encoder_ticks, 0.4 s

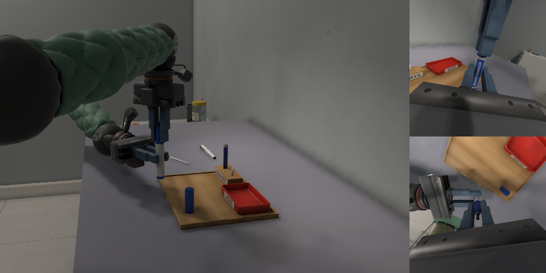R joints 101 30 -92 95 -81 94 22, 803 -46 162, 0 -2 -100, 69 -73 1, 16. L joints 90 42 -106 112 117 18 148, 801 -44 111, 49 -87 0, -87 -49 0, 18. Torso joints 457. Camera 645 -961 411, 27 93 -26, 96 -28 1
3196,2388,1005,3128,1124,3113,2295,16,3075,2529,844,3322,3379,2248,3733,18,457

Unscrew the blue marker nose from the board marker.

3174,2386,1034,3126,1109,3136,1719,0,3076,2529,843,3321,3380,2248,3731,0,457
